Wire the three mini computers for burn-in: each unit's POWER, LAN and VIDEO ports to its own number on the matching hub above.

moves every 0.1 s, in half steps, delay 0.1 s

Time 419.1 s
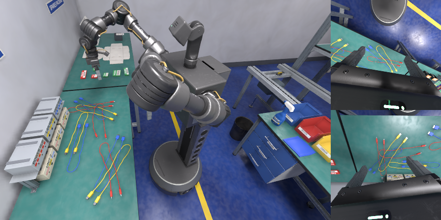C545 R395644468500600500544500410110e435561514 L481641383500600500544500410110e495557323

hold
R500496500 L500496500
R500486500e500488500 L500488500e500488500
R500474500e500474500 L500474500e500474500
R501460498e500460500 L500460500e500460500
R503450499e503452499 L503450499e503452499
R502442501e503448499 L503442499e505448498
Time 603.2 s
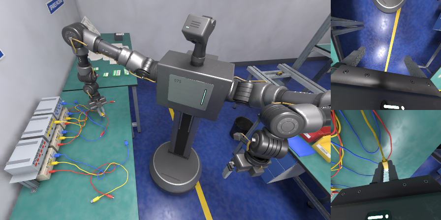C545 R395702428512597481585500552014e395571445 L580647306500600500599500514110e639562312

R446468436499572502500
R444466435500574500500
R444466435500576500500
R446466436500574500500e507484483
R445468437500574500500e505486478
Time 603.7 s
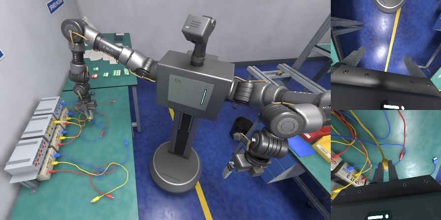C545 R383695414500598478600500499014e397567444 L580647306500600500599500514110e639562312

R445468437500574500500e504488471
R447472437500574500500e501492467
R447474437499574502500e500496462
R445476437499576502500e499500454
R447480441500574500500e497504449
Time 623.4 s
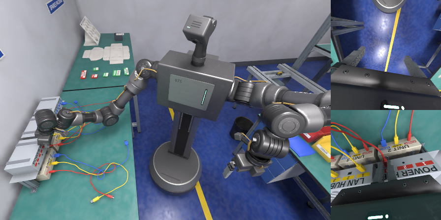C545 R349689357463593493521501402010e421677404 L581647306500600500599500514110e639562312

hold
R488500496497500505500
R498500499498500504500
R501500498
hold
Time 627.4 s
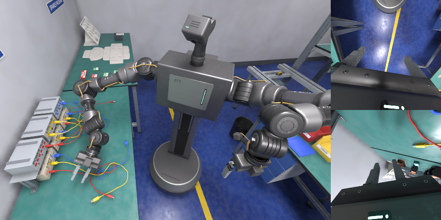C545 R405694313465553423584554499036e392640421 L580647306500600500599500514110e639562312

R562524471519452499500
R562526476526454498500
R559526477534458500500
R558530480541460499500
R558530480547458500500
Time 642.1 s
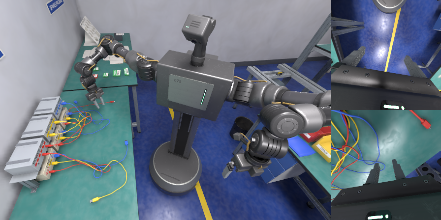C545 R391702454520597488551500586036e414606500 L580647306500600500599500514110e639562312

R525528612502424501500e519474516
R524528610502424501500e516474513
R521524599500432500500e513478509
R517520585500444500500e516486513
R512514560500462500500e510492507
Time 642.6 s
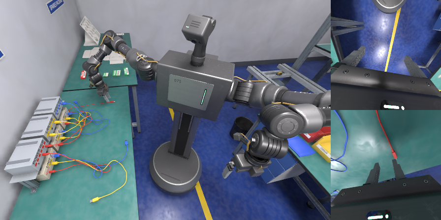C545 R397709480523597502493500600036e418600504 L580647306500600500599500514110e639562312

R506508528
hold
hold
hold
hold
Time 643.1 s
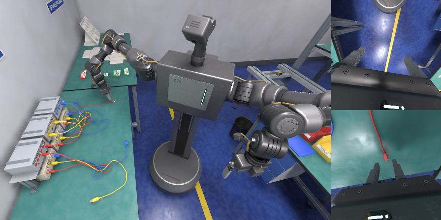C545 R398710485522597504481500598036e420599504 L580647306500600500599500514110e639562312

hold
R502528501500496500500
R502554501500492500500
R502560501500492500500
R499544502
R500524500
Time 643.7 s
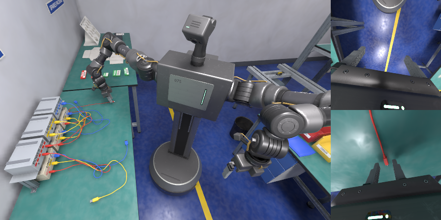C545 R398718485522597505477500597036e417603502 L580647306500600500599500514110e639562312

hold
hold
hold
hold
R500500500500500500464
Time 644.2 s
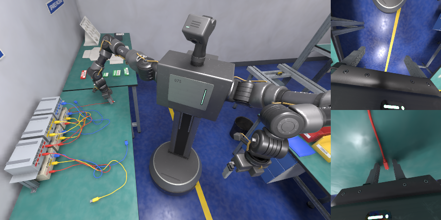C545 R398721485522597505477500597036e416605501 L580647306500600500599500514110e639562312

hold
hold
hold
hold
hold
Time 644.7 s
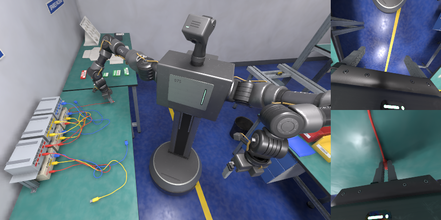C545 R398721485522597505477500597010e416605501 L580647306500600500599500514110e639562312

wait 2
R500492500
R500476500e512492511
R498462486500508500500e514488512
R495456461500524500500
R492456433500544500500
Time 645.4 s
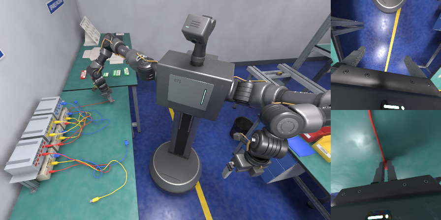C545 R398717485522597505478500598010e417603503 L580647306500600500599500514110e639562312

R486458414500562500500
R485462400500572500500
R483466390498576499500e490522493
R483466385498578499500e487526486
R480466382498578499500e481524481
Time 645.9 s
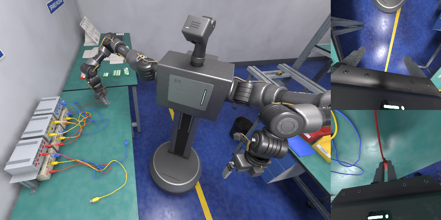C545 R394707461520598492534500594010e416606502 L580647306500600500599500514110e639562312

R480466379501578498500e472526472
R479468376501576498500
R478468374500578500500
R479468376500578500500
R476468377500578500500
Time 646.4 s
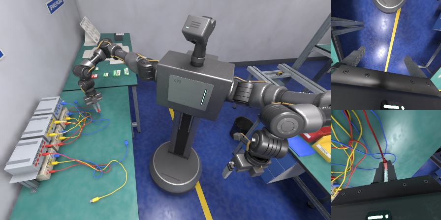C545 R389699434513598482580500559010e409610495 L580647306500600500599500514110e639562312

R477468375498578499500e449512429
R477470375497578501500e448510421
R476470377499578502500
R475470379500578500500
R477470380500578500500
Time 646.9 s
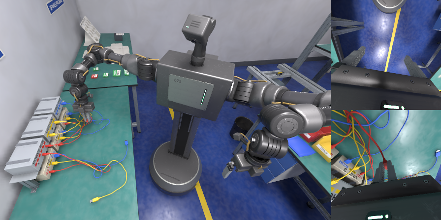C545 R383692404499597478600500498010e397611477 L580647306500600500599500514110e639562312

R477474380500578500500
R477478380500578500500
R474482381500578500500
R472488384499578502500e484484357 Le500500500
R474494385499578502500e496476351
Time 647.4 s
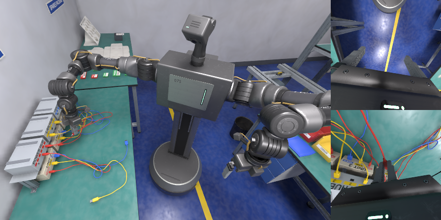C545 R377686375486598483578500437010e387609446 L580647306500600500599500514110e639562312

R470498388499576502500e507478353
R466506392499570502500e518486352
R460516396500556500500
R450522402500538500500
R436524410
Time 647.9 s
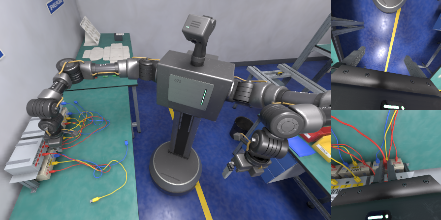C545 R369687348479598494529500404010e389605410 L580647306500600500599500514110e639562312

R444520435
R466510469
R489502492
hold
R498498504499500502500
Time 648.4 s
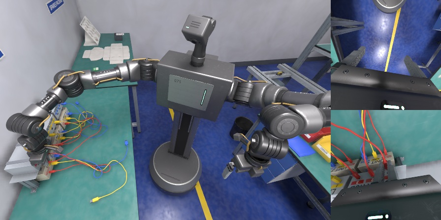C545 R359691334478598496522500402010e395608392 L580647305500600500599500514110e639562312

hold
hold
R493500496
R486500497
R481500497
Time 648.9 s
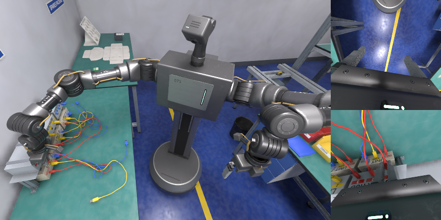C545 R359690334478597495522500402010e395608392 L580647306500600500599500514110e639562312

R483500498
R484500496
R482498495
R476498494498500504500
R471498494499500506500
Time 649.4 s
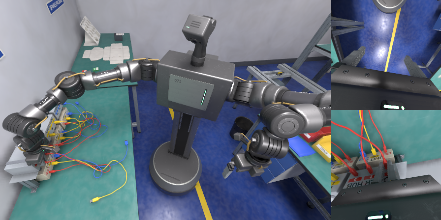C545 R356690333479598496522500402010e397609388 L580647306500600500599500514110e639562312

R471500494
R481498497
R491500500
R501500503497502501500 L494500499
R505500503
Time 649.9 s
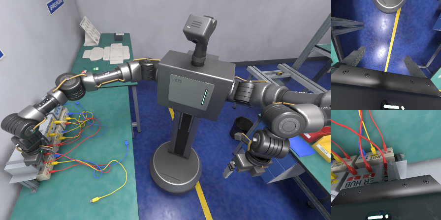C545 R354691333478597496522501402010e397609388 L581647306500600500599500514110e639562312

hold
hold
R504500502
hold
hold
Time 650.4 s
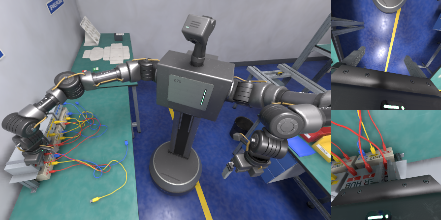C545 R354691333478597495521500402010e397609389 L580647306500600500599500514110e639562312

hold
R505500503501498498526
hold
hold
hold
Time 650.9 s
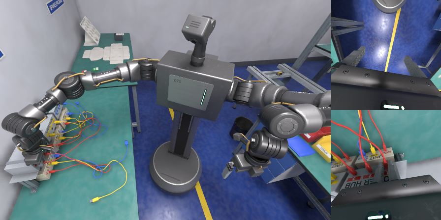C545 R355691333478597495522500402020e397609389 L580647306500600500599500514110e639562312

hold
R500500500
R502492501
R506480501
R525470495
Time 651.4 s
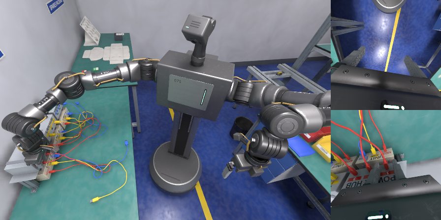C545 R355690333478598495522500402036e397608389 L580647306500600500599500514110e639562312

R557472485500496500500e495478509
R585480470501492498500e504480497
R600490460503488495500
R606502452504486493500
R609506446502486492500
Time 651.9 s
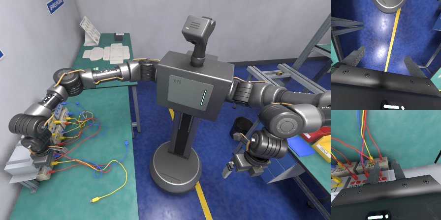C545 R372685327480598495528500404036e397605389 L580647306500600500599500514110e639563312

R610524444502484492500
R609540442502484492500
R608554439504484493500e547530432
R607564441504486493500e554530431
R604568443503486495500
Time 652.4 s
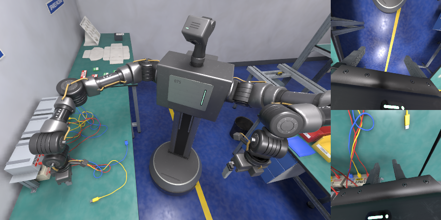C545 R398693313487599495540501408036e405609376 L580647306500600500599500514110e639563312

R598570445501486494500
R588566451501486494500
R576556458501490494500
R554540470502492496500
R528520485
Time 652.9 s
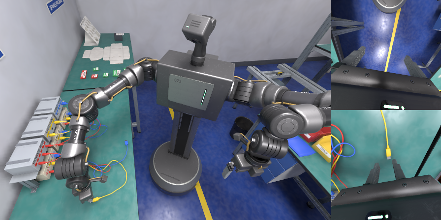C545 R420709301492600496549500413036e419618361 L580647306500600500599500514110e639562312

R506504497
hold
hold
hold
hold
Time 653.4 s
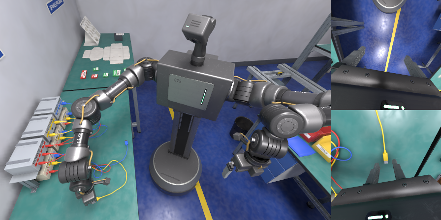C545 R422711300493600496550500414036e423620359 L580647306500600500599500514110e639562312

R503528504500514500500
R503554506500526500500
R503562508500522500500
R501546503
R499526502
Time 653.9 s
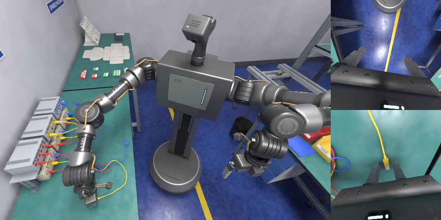C545 R423720301492600497539500408036e425627358 L580647306500600500599500514110e639562312

hold
hold
hold
hold
R500500500500500500464
hold
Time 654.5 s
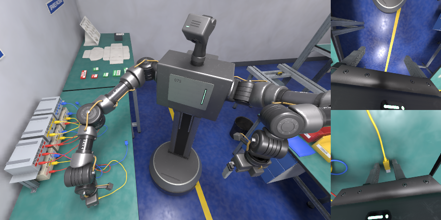C545 R423722301492600497539500408036e425628358 L580647306500600500599500514110e639562312

hold
hold
hold
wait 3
R500490500
R500476500
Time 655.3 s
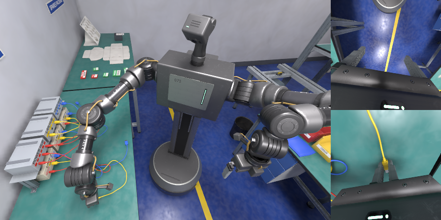C545 R423721301492600497539500408014e425628358 L580647306500600500599500514110e639562312

R493458510497500496500
R480448530494502490500e433464546
R466440552491504482500
R456436567489504474500
R449436577488504471500
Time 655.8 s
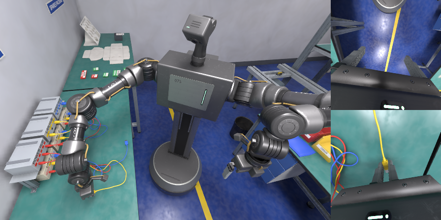C545 R418711307499600492538493408014e414622366 L580647306500600500599500514110e639562312

R443440583488504471500
R443446588491502475500
R439450592492502480500
R438454594495504484500e451474612
R434458596498504487500
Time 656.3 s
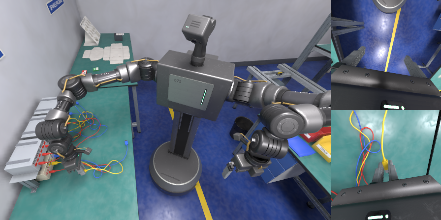C545 R405697328518597483532478408014e394617396 L580647306500600500599500514110e639562312

R430460599499504493500
R428460600503506499500
R426466599506508505500
R424470598508508511500e490472571
R422478597512508515500e494468564 Le501498498
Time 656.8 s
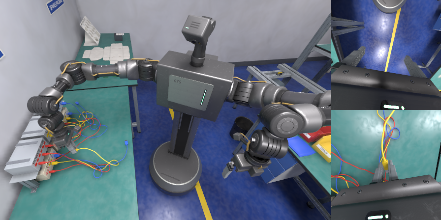C545 R387687352519597483527478406014e387611420 L580647306500600500599500514110e639562312

R422486597514508521500e496466559
R421498596515508523500e498476555 L502502501
R418500593515508528500e501484546
R414512591516508526500e501494541
R415520582513506523500
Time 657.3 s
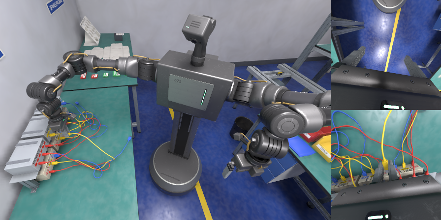C545 R368685375501600493524493403014e386605435 L580647306500600500599500514110e639562312

R413524568508504515500
R411524555
R426520538
R459510519
hold
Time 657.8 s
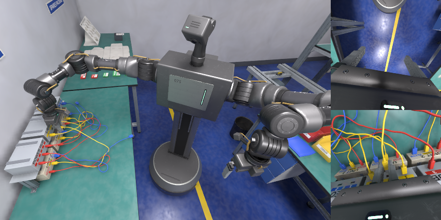C545 R348691390492600498521499402014e386607440 L580647306500600500599500514110e640562312

hold
hold
hold
hold
R493500496
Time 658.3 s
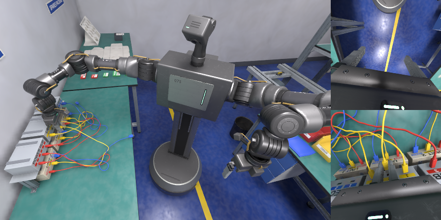C545 R348691390492600498521500402014e386607439 L580647306500600500599500514110e639562312

R485498494
R483498493
R482498495
R479500496
R475500496
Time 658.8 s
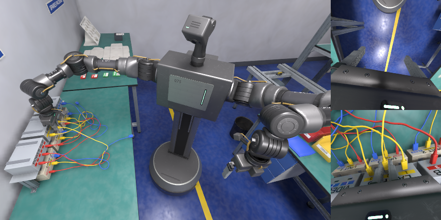C545 R345691389492600498521500402014e386607436 L580647306500600500599500514110e639562312

R471498494500500504500
R470498493498500508500
hold
R482498495
R492498498498500504500
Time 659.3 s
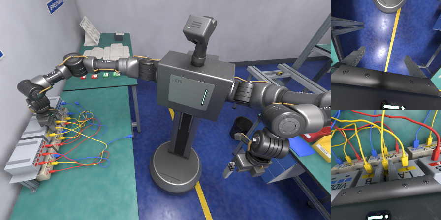C545 R342691388492600498522500402014e386607432 L581647306500600500599500514110e640562312

R503498499499500502500
R504498500
hold
hold
hold
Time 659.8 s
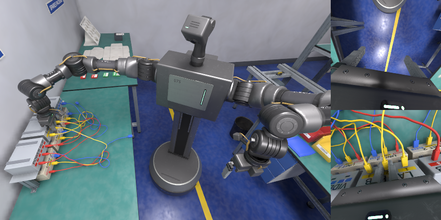C545 R342691388491600498522500402014e386607434 L580647306500600500599500514110e639562312

hold
R504496500500500500522
hold
hold
hold
hold
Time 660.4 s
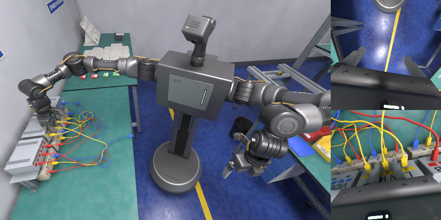C545 R343690388491600498522500402036e386607434 L580647306500600500599500514110e639562312

R499502502
R502494501
R508480502
R519472503500492500500
R536474505499476502500
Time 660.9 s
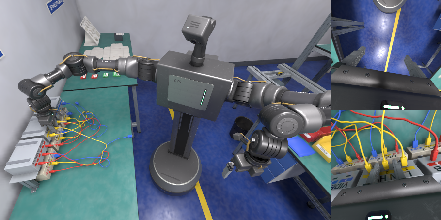C545 R343689388491600498522500402036e386606435 L580647306500600500599500514110e639562312

R552484504498456504500
R565490505497440505500
R574498505497430505500
R581502504495424504500
R586506504495422504500
